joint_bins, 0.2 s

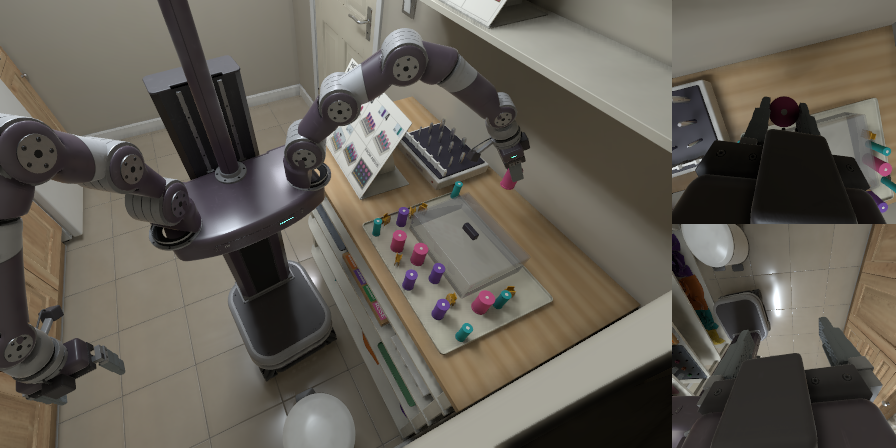R joints 43 19 10 112 0 40 -43, 323 -432 143, 0 0 -100, 0 -100 0, 94. L joints 58 34 8 82 0 25 1, 365 683 193, 27 44 -85, 86 -51 1, 38. Torso joints 716. Base. Camera 705 -101 840, -53 31 -79, 51 86 0

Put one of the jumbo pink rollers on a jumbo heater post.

128 128 128 128 128 128 128 255 144 126 129 129 128 127 127 4 128 128 128 128
